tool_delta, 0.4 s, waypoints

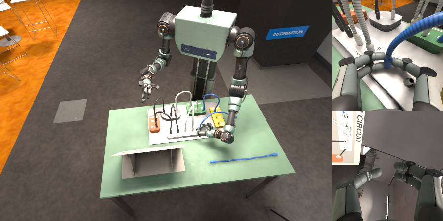R -151 768 690, 0 1 -100, 40 -92 -1, 23, tips 0 -20 129, 12 19 131, -12 20 131. L 197 1129 723, -65 44 62, 69 1 72, 10, tips 0 15 129, 12 -12 130, -12 -13 130. Base. Camera 1188, -3 78 62, 100 4 0

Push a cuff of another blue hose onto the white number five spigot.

R500501499500500500500t500500500i500500500m500500500 L502500500500500500499t500503500i500496500m500497499 B500500500
